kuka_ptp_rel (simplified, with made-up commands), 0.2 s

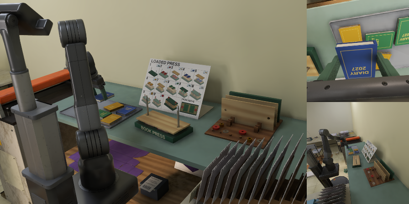R joints -55 24 92 -15 57 67, 423 320 161, 26 -2 -97, 7 100 0, 73. Torso joints 422. Base. Camera -643 -861 760, 73 56 -39, 59 -81 -7

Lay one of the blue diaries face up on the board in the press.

PTP_REL {A1 3.73, A2 -4.34, A3 3.81, A4 0.21, A5 0.02, A6 -3.25}
GRIP(63.3)
